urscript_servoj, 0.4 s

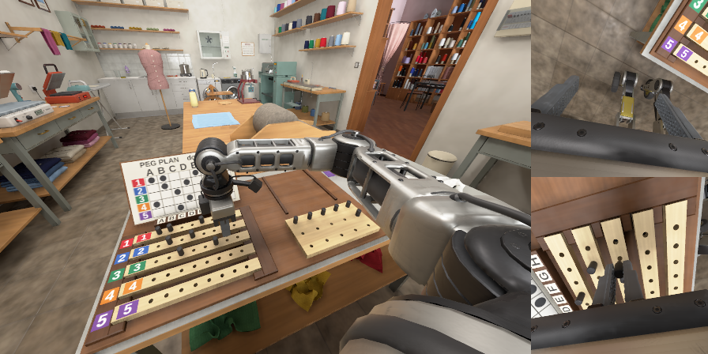R joints 82 41 -83 106 -95 93 -10, 427 -152 74, 0 0 -100, -96 26 0, 12. L joints -29 129 39 127 120 -74 55, 333 229 183, 0 0 -100, 0 -100 0, 110. Torso joints 345. Base. Head -36 33. Camera 112 -52 438, 68 -49 -55, -59 -81 0
servoj([1.4344, 0.7180, -1.4526, 1.8516, -1.6591, 1.6256, -0.1789]) # right
rq_move(227) # right
servoj([-0.5021, 2.2464, 0.6861, 2.2139, 2.0876, -1.2870, 0.9583]) # left
rq_move(0) # left
set_torso([0.345])
set_base([0.000, 0.000, 0.0000])
set_head([-0.6281, 0.5770])

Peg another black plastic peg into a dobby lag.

servoj([1.4256, 0.7165, -1.4570, 1.8528, -1.6695, 1.6153, -0.1779]) # right
rq_move(255) # right
servoj([-0.5025, 2.2455, 0.6861, 2.2138, 2.0878, -1.2871, 0.9578]) # left
set_base([0.000, 0.000, -0.0001])
